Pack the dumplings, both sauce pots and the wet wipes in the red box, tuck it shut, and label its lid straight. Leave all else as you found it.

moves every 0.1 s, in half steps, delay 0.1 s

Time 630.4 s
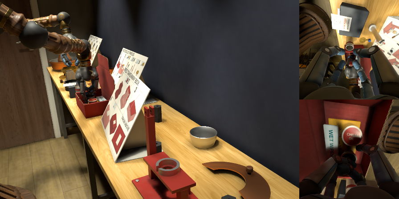C519 R410623630500600500403500525000t500517653i543500684m500476610r455500685e386524532 L380583678517591463537529588042t500531679i531500679m500469679r469500679e263523696

R498494498t500504495i504500499r496500499 L504498496
R498476498i504500499r496500499 L525494487
R500452496t500504496i504500499 L548492477
R501424486502500500500t500504497i502500499r499500499 L567490469
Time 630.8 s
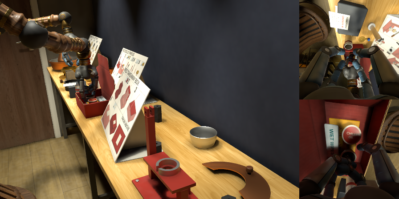C519 R410620630500600500403500525000t500518652i548500683m500475610r450500683e387523531 L383583677517591463537529588042t500531679i531500679m500469679r469500679e266523696

R501406474504502498500t500504498i500500499r500500499 L577488466
R501416446510504497500t500504497i499500499r501500499e500524422 L575488466502498498500
R500436420514504495500t500504495i498500498r501500498e458568398 L569488469
R500450420514506495500t500503495m500498502r502500498e445570407 L569486469500498498500
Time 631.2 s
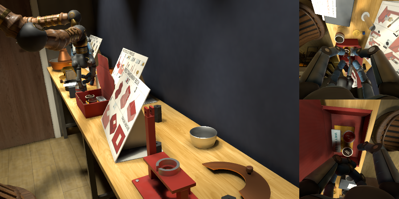C519 R410602622503600506404501527000t500517654i548500682m500476610r451500682e390524518 L400581671517591463536529588042t500531679i531500679m500469679r469500679e281519695

R500462436510506497500t500504495i498500498r502500498e461540433 L575486468
R500480460506502497500t500504495i498500498r503500498 L571490471
R500494484i498500499 L560492476
Rt500504496r502500499 L537496484
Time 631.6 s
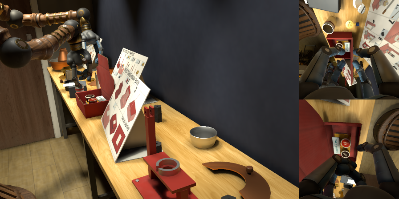C519 R411595611506599513404502530000t500518652i546500679m500476610r453500680e380535501 L414579665517591463536529588042t500531679i531500679m500469679r469500679e297514692

Rt500504497 L514496495
Rt500504498m500499503
Rt500504497
Rt500504495
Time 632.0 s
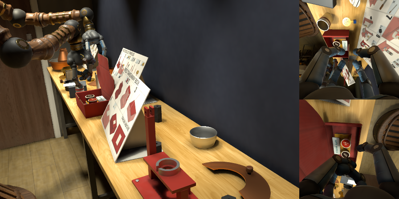C519 R411595611506599513404502529000t500517653i545500679m500476610r455500679e380535501 L419578663517591463536529589042t500531679i531500679m500469679r469500679e302513690

Rt500504495
hold
R502500498t500504495 L498500500
Rt500504496
